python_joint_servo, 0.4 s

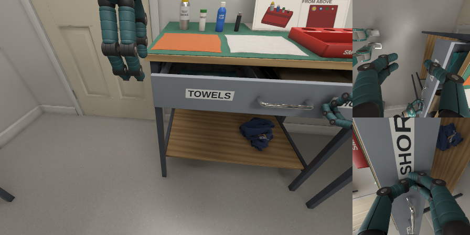R joints 19 33 -3 73 -119 16 -28, 612 -404 767, 93 11 -36, -36 -3 -93, 0, tips 0 0 142, 12 1 143, -12 2 145. L joints 80 48 -62 108 76 -94 -104, 454 102 941, 15 0 -99, 99 1 15, 55, tips 0 36 146, 12 -36 147, -12 -36 147. Torso joints 477. Base. Head 6 40. Camera 191 9 1040, 76 8 -64, 10 -99 0
right.servo_j([0.333, 0.584, -0.058, 1.282, -2.083, 0.280, -0.489])
right.gripper.move(0.000)
right.move_thumb(0.000, 0.000, 0.142)
right.move_index(0.012, 0.001, 0.143)
right.move_middle(-0.012, 0.002, 0.145)
left.servo_j([1.403, 0.829, -1.076, 1.888, 1.327, -1.634, -1.817])
left.gripper.move(0.055)
left.move_thumb(0.000, 0.036, 0.146)
left.move_index(0.012, -0.036, 0.147)
left.move_middle(-0.012, -0.036, 0.147)
torso.move(0.477)
base.move(0.000, 0.000, 0.000)
head.move(0.101, 0.701)

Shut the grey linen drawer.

right.servo_j([0.491, 0.566, -0.105, 1.083, -2.043, 0.218, -0.533])
right.move_thumb(0.000, 0.017, 0.131)
right.move_index(0.012, -0.014, 0.137)
right.move_middle(-0.012, -0.013, 0.137)
left.servo_j([1.402, 0.825, -1.078, 1.879, 1.326, -1.631, -1.823])
left.move_thumb(0.000, 0.037, 0.146)
